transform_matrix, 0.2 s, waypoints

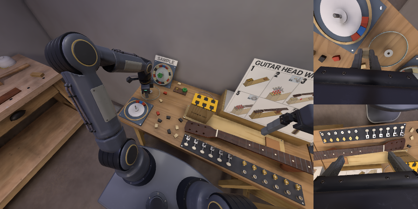R 297 -266 323, 0 0 -100, 0 100 0, 110. L 435 300 79, 1 0 -100, 86 50 1, 17. Base. Camera 36 32 648, 51 25 -82, 44 -90 0
right matrix: -1.000 0.000 -0.003 0.297 0.000 1.000 0.000 -0.266 0.003 0.000 -1.000 0.323; gripper: 0.110
left matrix: -0.502 0.865 0.006 0.435 0.865 0.502 -0.001 0.300 -0.004 0.005 -1.000 0.079; gripper: 0.017
base: 0.000 0.000 0.000

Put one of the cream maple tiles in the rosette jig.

left matrix: -0.622 0.783 0.002 0.404 0.783 0.622 -0.003 0.342 -0.003 -0.001 -1.000 0.072; gripper: 0.000
